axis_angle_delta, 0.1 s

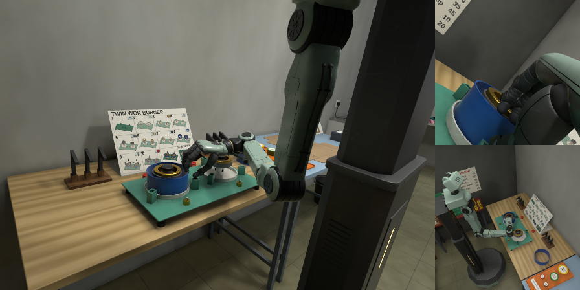R 455 62 119, 24 59 -77, 23 73 64, 31, tips 19 21 148, 28 71 150, 4 69 147, -13 48 80. Base. Camera -247 589 503, 70 -65 -30, -66 -75 10

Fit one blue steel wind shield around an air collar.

position: 0.0 0.0 2.2; rotation: 0.24 -0.93 0.29 0.1; gripper: 3.0; thumb: 0.0 0.2 0.0; index: 0.0 0.0 -0.1; middle: 0.0 0.0 -0.1; ring: 0.0 0.0 0.0
base: 0.0 0.0 0.0
